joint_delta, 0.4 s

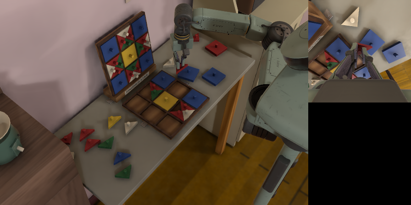R joints 73 99 -79 107 -79 98 -106, 675 -154 84, 2 -1 -100, -62 -78 0, 10. Torso joints 592. Base. Camera 56 736 1133, 41 -48 -77, -77 -64 -1

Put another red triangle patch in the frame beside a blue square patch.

R521495524667538491582490 B500500500
